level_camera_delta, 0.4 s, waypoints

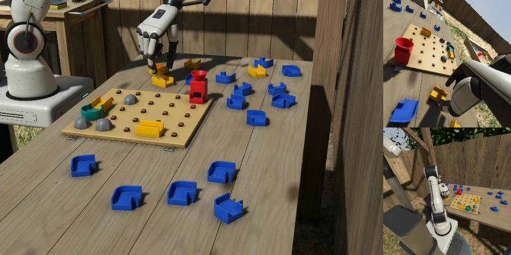R -101 480 1535, 1 100 0, -66 1 -75, 29, tips 21 32 176, 21 102 178, 9 62 105, -14 57 94, -30 56 84. Base. Camera 545, 0 42 91, 100 1 0

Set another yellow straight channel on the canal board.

R502532497500502500501t500499500i500500500m500500500r500500500l500500500 B500500500
